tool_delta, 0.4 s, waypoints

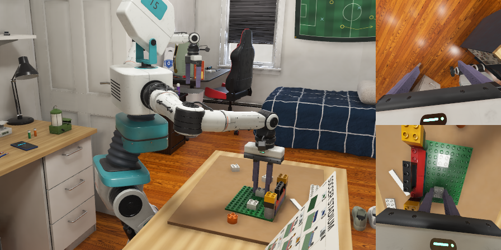R 268 569 1147, 0 100 0, -89 0 46, 30. L 34 343 2055, 0 100 0, 41 0 -91, 128. Base. Camera 610, 0 28 96, 100 -1 0

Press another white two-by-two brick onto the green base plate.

R500500511500500500470 L500500500 B500500500
